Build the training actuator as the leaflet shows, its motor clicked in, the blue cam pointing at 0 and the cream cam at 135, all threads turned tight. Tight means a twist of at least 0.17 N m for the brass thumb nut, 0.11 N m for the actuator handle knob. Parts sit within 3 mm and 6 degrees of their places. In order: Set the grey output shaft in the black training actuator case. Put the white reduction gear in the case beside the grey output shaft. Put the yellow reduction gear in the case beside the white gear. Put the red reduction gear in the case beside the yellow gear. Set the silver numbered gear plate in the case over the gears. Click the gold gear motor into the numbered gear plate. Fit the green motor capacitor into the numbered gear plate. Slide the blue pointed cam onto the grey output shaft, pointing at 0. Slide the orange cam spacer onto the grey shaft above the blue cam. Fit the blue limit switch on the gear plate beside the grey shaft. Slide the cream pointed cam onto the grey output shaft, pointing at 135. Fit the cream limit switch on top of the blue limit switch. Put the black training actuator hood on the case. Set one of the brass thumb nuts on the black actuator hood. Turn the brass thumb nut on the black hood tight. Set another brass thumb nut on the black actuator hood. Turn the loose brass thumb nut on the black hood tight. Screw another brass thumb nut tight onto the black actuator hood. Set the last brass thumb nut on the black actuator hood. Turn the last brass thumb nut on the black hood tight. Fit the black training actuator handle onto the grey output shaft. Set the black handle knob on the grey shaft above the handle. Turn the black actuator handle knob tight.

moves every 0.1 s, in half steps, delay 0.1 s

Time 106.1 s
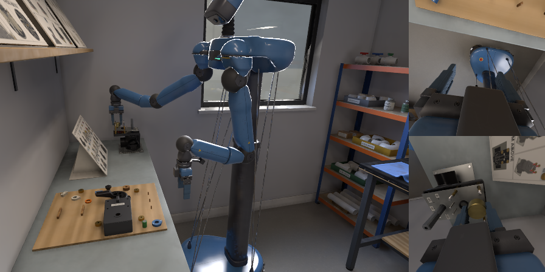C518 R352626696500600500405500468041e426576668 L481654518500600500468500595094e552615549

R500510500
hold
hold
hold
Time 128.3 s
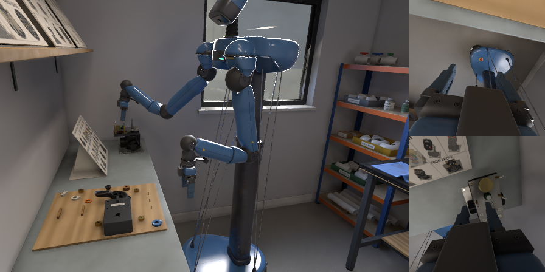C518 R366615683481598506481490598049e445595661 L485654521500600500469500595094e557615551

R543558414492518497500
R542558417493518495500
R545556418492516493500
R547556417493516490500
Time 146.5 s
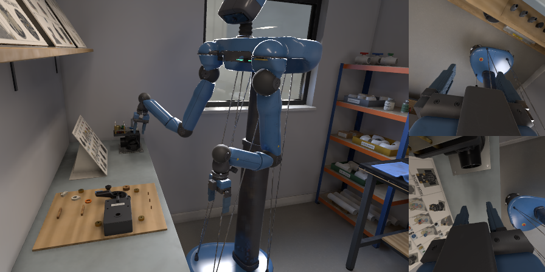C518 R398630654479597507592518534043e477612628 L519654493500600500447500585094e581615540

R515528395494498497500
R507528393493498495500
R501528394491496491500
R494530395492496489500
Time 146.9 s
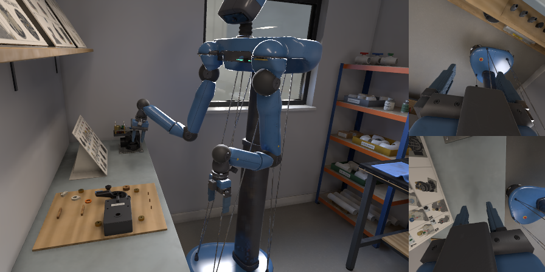C518 R400636631483598502592515535043e481614621 L519654493500600500447500585094e581615540

R485528395496498488500
R479528396497498486500
R474528399496496484500
R468526401500496482500
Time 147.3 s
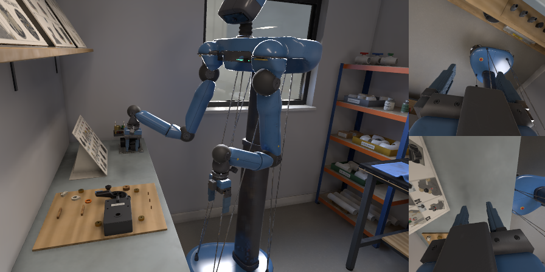C518 R396643608494600500593506537043e474612615 L519654493500600500447500585094e581615540

R464526401500498487500
R459526404499498494500
R455526406
R453524407498498501500
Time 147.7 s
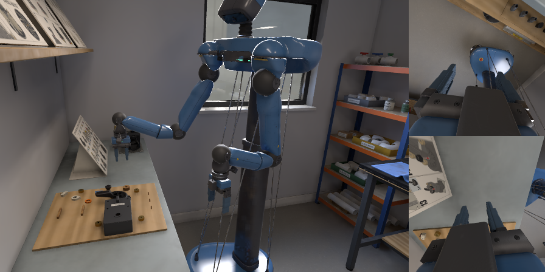C518 R387649586501600500592499538043e463606606 L519654493500600500447500585094e581615540

R464516431
R482506471
hold
hold
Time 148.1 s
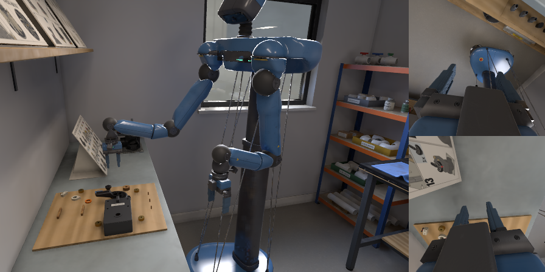C518 R382651577500600500592500539043e458602602 L519654493500600500447500585094e581615540

hold
hold
B501500501
B505500508
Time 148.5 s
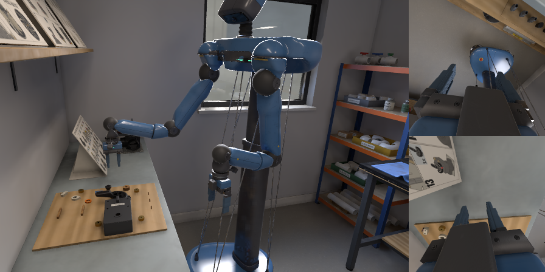C518 R382651577500600500592500539043e458602602 L519654493500600500447500585094e581615540

B512501520
B520502532
B527503541
B531503546
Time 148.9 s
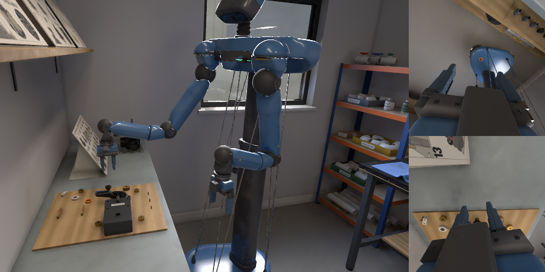C518 R378650558500600499588500547043e450602589 L521653487500600499439500579094e579614538

B531504548
B529504546
B525503540
B519502531
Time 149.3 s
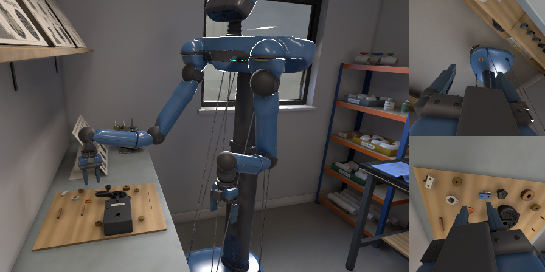C518 R372651524500600500581500559043e440602566 L524654473500600500429500570094e574615533

B510501519
hold
hold
hold
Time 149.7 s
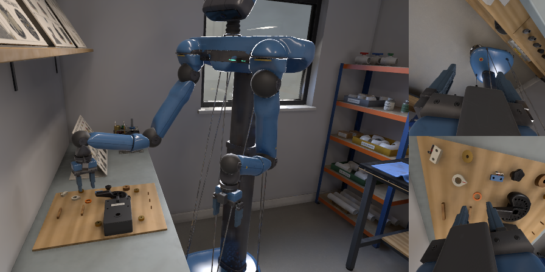C518 R372651517500600500579500562043e439602560 L526654471500600500426500568094e574615533

hold
hold
hold
R497544495
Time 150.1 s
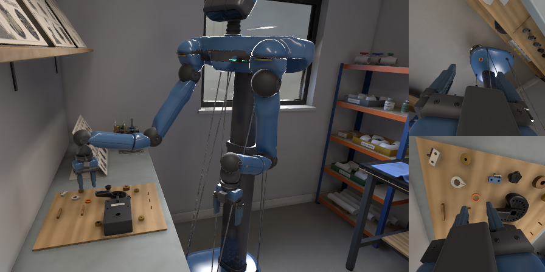C518 R372651517500600500579500562043e439602561 L526654472500600500426500568094e574615533

R498580492
R500558496
R500518500
hold
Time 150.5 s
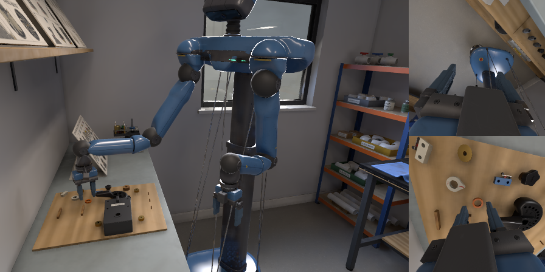C518 R372662516500600500579500562043e439602560 L526654472500600500426500568094e574614533

hold
hold
hold
hold
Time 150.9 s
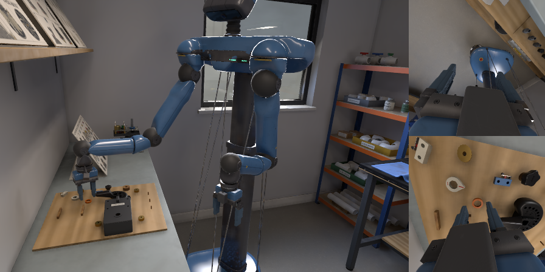C518 R372662516500600500579500562043e439602560 L526654472500600500426500568094e574615533

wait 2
R502522504
R501542506500500500460
R500532504500500500460
R501508502501500502460
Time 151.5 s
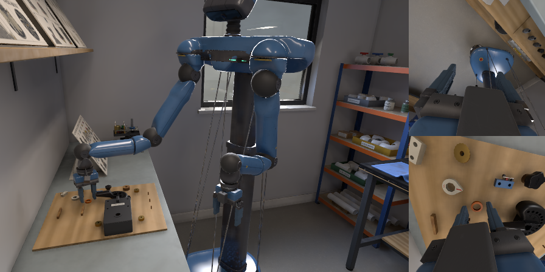C518 R372668517500600500579500562043e439602561 L526654472500600500426500568094e574615533

hold
R500500500500500500465
hold
hold
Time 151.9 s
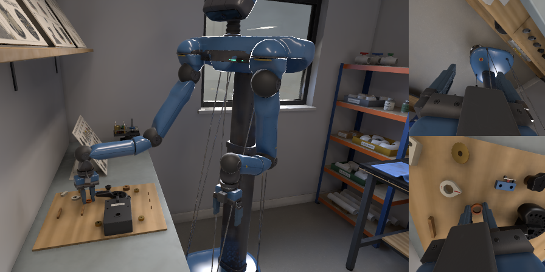C518 R372668517500600500579500562027e439602561 L526654472500600500426500568094e574615533

hold
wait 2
R500492500
R500480504
R500462530
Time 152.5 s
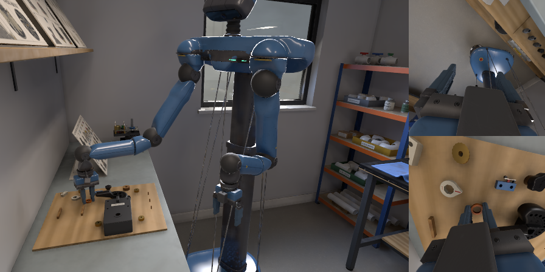C518 R372667517500600500579500562027e439602561 L526654472500600500426500568094e574615533

R502446560
R504452584
R502464598
R501470601
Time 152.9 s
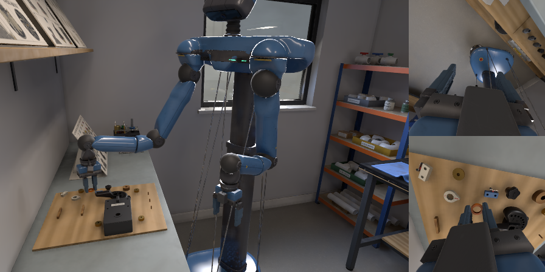C518 R372657531499600499579501562027e444607570 L526654472500600500426500568094e574615533

R501472601
R501472601
R501472601
R501472601
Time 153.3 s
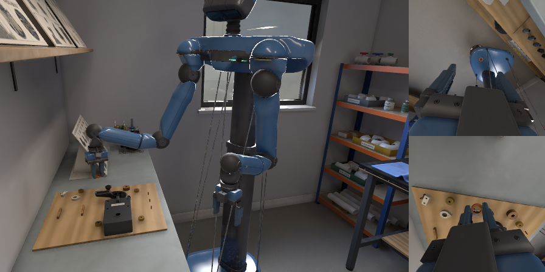C518 R373651553500600499579501562027e448610578 L526654472500600500426500568094e574615533

R501472601501500502500
R501472601500500509500
R498472600500500513500
R498472600502500512500
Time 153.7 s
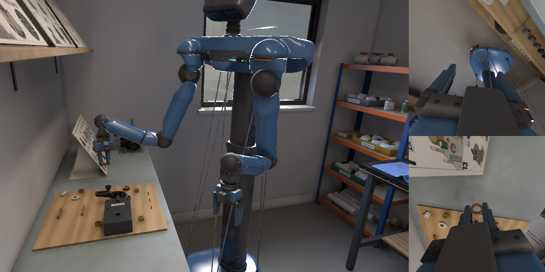C518 R373644576495600499579505562027e452612586 L526654472500600500426500568094e574615533

R497470601504500512500
R497472601504500512500
R498472600506500511500
R499470602506500508500
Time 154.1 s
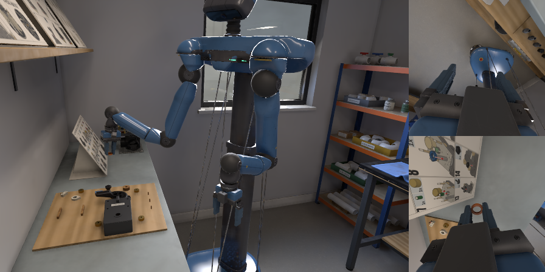C518 R373638598486599501578511562027e453613592 L526654472500600500426500568094e574615533

R499470602506500508500
R498472600508502507500
R499472602507502505500
R499470602507500505500
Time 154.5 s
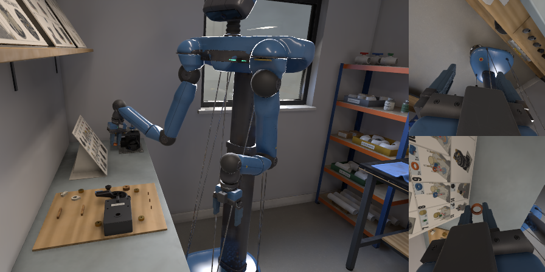C518 R372632621480598506577512562027e451612598 L526654472500600500426500568094e574615533

R501470601508500503500
R501470601507502501500
R501472601507502501500
R501472601507500501500
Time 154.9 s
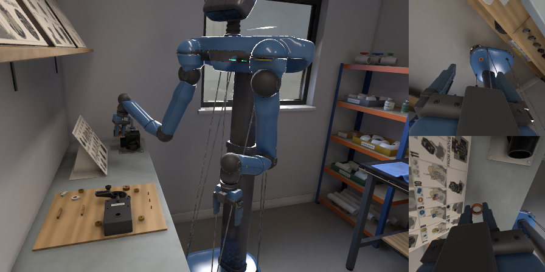C518 R373625644479597510577511562027e446608607 L526654472500600500426500568094e574615533

R502470603506500499500
R502470603504502495500
R503472600502502495500
R502472598502500495500
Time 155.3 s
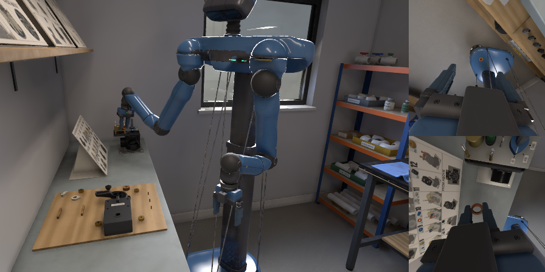C518 R373619667481597514578507562027e440601620 L526654472500600500426500568094e574615533

R502472598501500493500
R506472597496500488500
R505472592492500489500
R504478584491500487500
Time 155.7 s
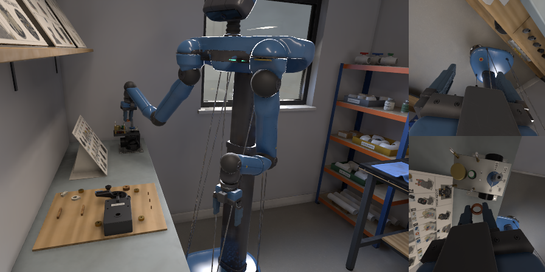C518 R374613688488599511578503562027e433588635 L526654472500600500426500568094e574615533

R505486574491500487500
R506496554490502489500
R503504532492502493500
R500510513495500494500
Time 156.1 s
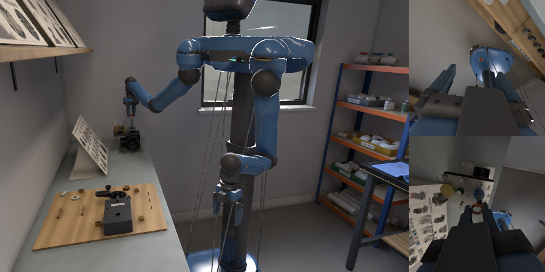C518 R375611703496600503579501562027e429575645 L526654472500600500426500568094e574615533

R501512502497500495500
R501512497498500496500
R499508498
hold
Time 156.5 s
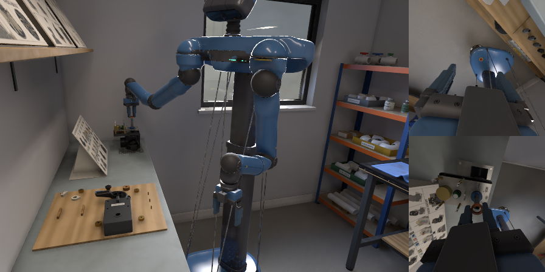C518 R375613703500600500579500562027e428573646 L526654472500600500426500568094e574615533

hold
hold
R502502499
R504504498
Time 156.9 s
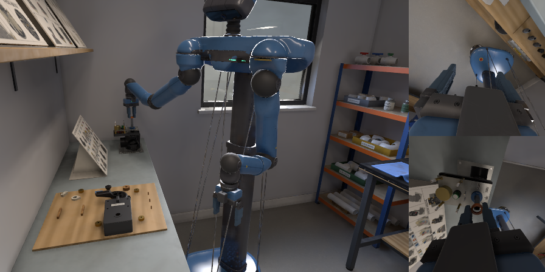C518 R375614703500600500579500562027e428573646 L526654472500600500426500568094e574615533

R502508499
R500512500
hold
R500502500
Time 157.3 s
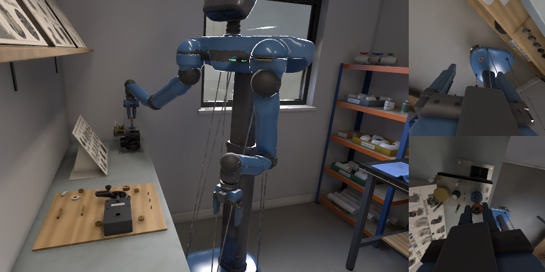C518 R376616703500600500579500562027e428574645 L526654472500600500426500568094e574615533

hold
hold
R500516500
R500532500
R502538499
